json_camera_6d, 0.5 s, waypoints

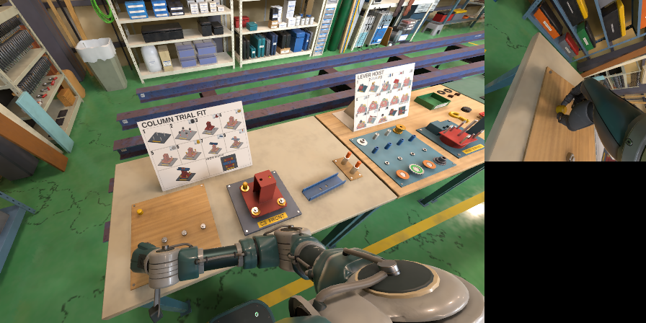R -284 321 613, 0 32 95, -100 0 0, 5, tips 15 31 124, 16 60 125, 7 43 72, -10 40 64, -21 39 57. Base. Head -20 49. Camera 1557, 0 -65 -76
{"arm": {"position": [-0.284, 0.321, 0.613], "rotation": [0.002, 0.949, -0.317, -1.000, 0.001, -0.001], "gripper": 0.005, "thumb": [0.015, 0.031, 0.124], "index": [0.016, 0.060, 0.125], "middle": [0.007, 0.043, 0.072], "ring": [-0.010, 0.040, 0.064], "little": [-0.021, 0.039, 0.057]}, "base": [0.000, 0.000, 0.000], "head": [-0.349, 0.859]}

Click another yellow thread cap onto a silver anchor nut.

{"arm": {"position": [-0.284, 0.321, 0.613], "rotation": [0.002, 0.949, -0.317, -1.000, 0.001, -0.001], "gripper": 0.000, "thumb": [0.016, 0.047, 0.119], "index": [0.018, 0.044, 0.119], "middle": [0.007, 0.044, 0.066], "ring": [-0.010, 0.040, 0.059], "little": [-0.021, 0.040, 0.053]}, "base": [0.000, 0.000, 0.000], "head": [-0.349, 0.859]}
